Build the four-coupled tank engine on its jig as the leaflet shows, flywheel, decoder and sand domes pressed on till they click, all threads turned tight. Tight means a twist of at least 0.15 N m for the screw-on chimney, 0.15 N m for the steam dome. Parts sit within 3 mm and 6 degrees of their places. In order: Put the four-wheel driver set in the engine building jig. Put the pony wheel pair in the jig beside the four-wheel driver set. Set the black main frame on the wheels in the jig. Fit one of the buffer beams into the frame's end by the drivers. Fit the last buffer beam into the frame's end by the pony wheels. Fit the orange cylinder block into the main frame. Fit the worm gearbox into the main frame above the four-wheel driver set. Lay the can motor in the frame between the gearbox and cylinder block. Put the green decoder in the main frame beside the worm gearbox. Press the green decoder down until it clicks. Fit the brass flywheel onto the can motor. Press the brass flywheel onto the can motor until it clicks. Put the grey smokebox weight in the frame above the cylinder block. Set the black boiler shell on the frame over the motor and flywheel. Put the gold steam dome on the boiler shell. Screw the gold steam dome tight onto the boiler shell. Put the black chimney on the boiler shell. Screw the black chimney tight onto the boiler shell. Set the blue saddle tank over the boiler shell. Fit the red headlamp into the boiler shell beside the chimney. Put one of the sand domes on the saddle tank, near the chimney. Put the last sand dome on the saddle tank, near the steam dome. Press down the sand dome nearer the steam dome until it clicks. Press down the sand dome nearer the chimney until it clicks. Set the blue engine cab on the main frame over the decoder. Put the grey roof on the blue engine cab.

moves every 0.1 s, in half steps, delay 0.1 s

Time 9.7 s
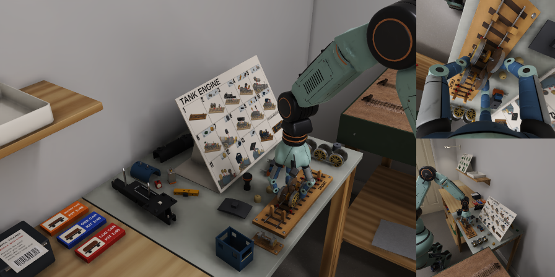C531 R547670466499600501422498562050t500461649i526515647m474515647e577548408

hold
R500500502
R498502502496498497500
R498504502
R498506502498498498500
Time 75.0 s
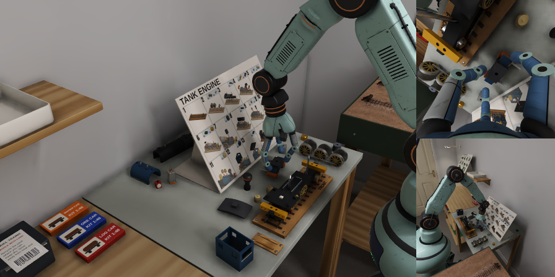C531 R550673501520597490415522548065t500494645i550529647m450529646e574543466

R500520500
hold
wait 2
Ri490494500m510494500
R500500500498500500500
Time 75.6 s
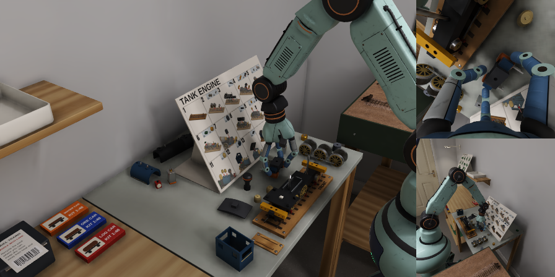C531 R550675501520598490415522548064t500494645i550529647m450529647e573544467

Ri490494500m510494500
Ri489495499m510495499
Rm511496499
Ri489498499
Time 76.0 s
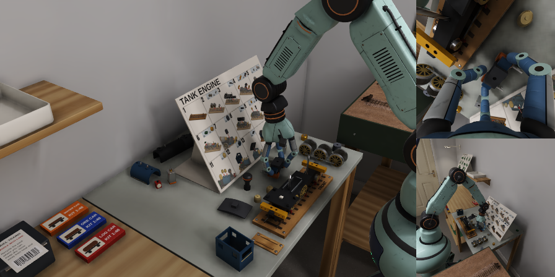C531 R550675501520597489415523547055t500494645i545523647m455523647e572545468

Rm510498499
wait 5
R500498502
hold
hold
hold
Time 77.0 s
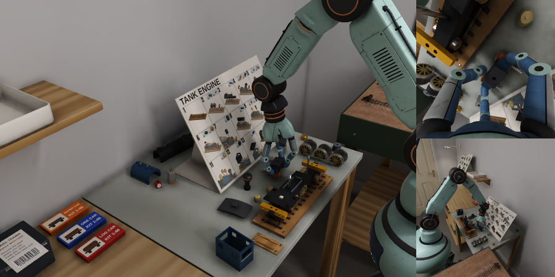C531 R550675501520597489415523547055t500494645i545523647m455523647e572545468

R501482496502492502500
R501462492502482502500
R505442481499462504500
R509426469499442506500
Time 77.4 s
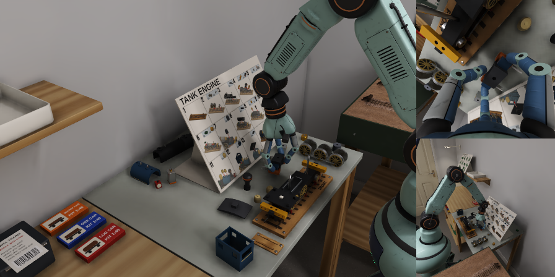C531 R550665498519598494406520528055t500494645i545523647m455523647e577540462

R510418459501432506500
R513416453501426506500
R519420456502424502500
R524428461502426500500
